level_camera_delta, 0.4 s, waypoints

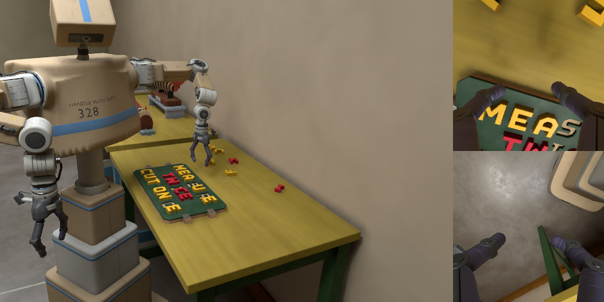R -434 599 816, 0 100 0, 21 0 98, 59, tips 0 -38 146, 0 37 146. L -88 654 1560, -1 100 0, 76 0 -65, 59, tips 0 38 146, 0 -38 146. Base. Camera 701, 2 36 93, 100 -5 0

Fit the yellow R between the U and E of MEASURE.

R500500500500500500501t500500500i500501500 L530511610500568499499t500500500i500500500 B500500500
